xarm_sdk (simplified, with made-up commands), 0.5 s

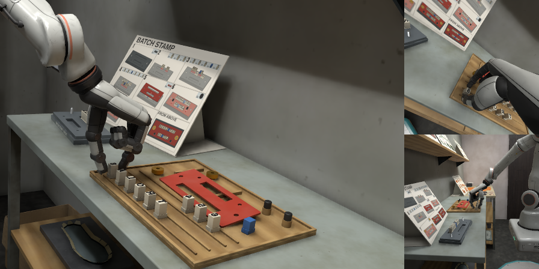R 431 -205 41, 1 0 -100, 100 0 1, 9, tips 29 43 177, 30 90 178, 7 58 91, -14 53 83, -30 53 77. Base. Camera 15 -1037 388, 58 76 -27, 81 -58 12
arm.set_servo_cartesian([430.9, -205.2, 41.3, 179.4, 0.2, 89.8])
arm.set_gripper_position(56)
arm.move_thumb(28.9, 43.4, 177.4)
arm.move_index(29.9, 89.8, 178.2)
arm.move_middle(7.3, 57.5, 90.8)
arm.move_ring(-13.6, 53.5, 83.3)
arm.move_little(-30.2, 53.3, 77.4)
base.move(0.0, 0.0, 0.0)

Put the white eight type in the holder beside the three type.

arm.set_servo_cartesian([430.9, -205.2, 41.2, 179.4, 0.2, 89.8])
arm.set_gripper_position(0)
arm.move_thumb(28.9, 49.4, 177.5)
arm.move_index(29.9, 82.8, 178.2)
arm.move_middle(7.4, 57.6, 90.8)
arm.move_ring(-13.7, 53.6, 83.1)
arm.move_little(-29.3, 53.2, 78.2)
